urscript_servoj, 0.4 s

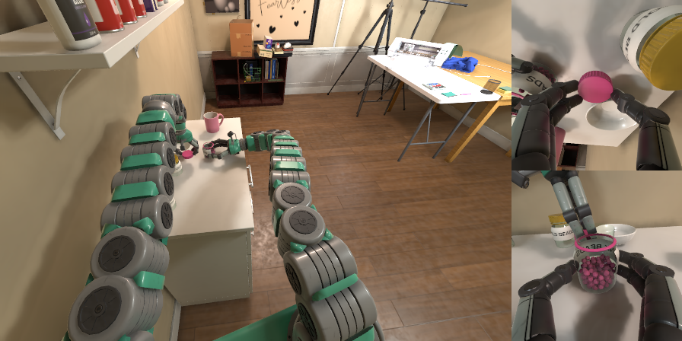R joints -2 30 13 6 77 32 -24, 872 -105 37, 25 95 -17, 97 -25 0, 52, tips 0 -34 145, 12 34 146, -12 34 146. L joints -25 25 7 2 -5 27 -84, 878 6 57, 26 -3 -96, 11 99 0, 42, tips 0 29 145, 12 -32 146, -12 -28 146. Camera 28 -28 677, 68 -25 -68, -34 -94 0
servoj([-0.0319, 0.5243, 0.2232, 0.0982, 1.3505, 0.5500, -0.4198]) # right
rq_move(151) # right
set_thumb([0.000, -0.034, 0.145]) # right
set_index([0.012, 0.034, 0.146]) # right
set_middle([-0.012, 0.034, 0.146]) # right
servoj([-0.4400, 0.4358, 0.1189, 0.0334, -0.0868, 0.4761, -1.4735]) # left
rq_move(171) # left
set_thumb([0.000, 0.029, 0.145]) # left
set_index([0.012, -0.032, 0.146]) # left
set_middle([-0.012, -0.028, 0.146]) # left

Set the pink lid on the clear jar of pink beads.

servoj([-0.0704, 0.4618, 0.2730, 0.1904, 1.2260, 0.5324, -0.6108]) # right
rq_move(180) # right
set_thumb([0.000, 0.001, 0.131]) # right
set_index([0.012, 0.005, 0.138]) # right
set_middle([-0.012, 0.006, 0.138]) # right
servoj([-0.4940, 0.4361, 0.1328, -0.0185, -0.1390, 0.5482, -1.3216]) # left
rq_move(201) # left
set_thumb([0.000, 0.019, 0.143]) # left
set_index([0.012, -0.020, 0.144]) # left
set_middle([-0.012, -0.021, 0.145]) # left
